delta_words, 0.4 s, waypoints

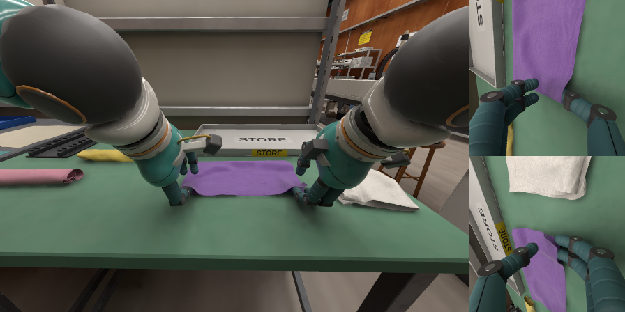R 131 181 269, -7 79 61, -5 61 -79, 24, tips 0 -21 145, 12 20 147, -12 19 146. L -92 183 276, 6 79 61, 6 61 -79, 23, tips 0 21 145, 12 -19 146, -12 -19 146. Base. Head 0 26. Camera 211, 0 43 90, 100 0 0

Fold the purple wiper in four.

R up 1 near 1 close 2t500500500i500499500m500500500 L left 1 up 1 near 1 open 1t500501500i500500500m500500500 B500500500
